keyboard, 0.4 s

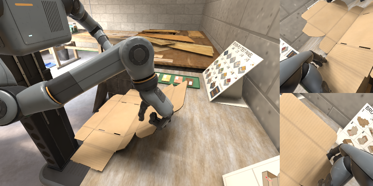R 37 303 309, -28 96 9, 90 29 -31, 29, tips 16 15 124, 26 78 125, 6 44 75, -13 40 67. L -6 434 730, 7 100 -7, -72 9 69, 96, tips 17 13 122, 29 -106 123, 6 -107 124, -18 -107 121. Base. Camera 454, 0 53 85, 100 0 0

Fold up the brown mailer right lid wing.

R> d1 x1 L> f5
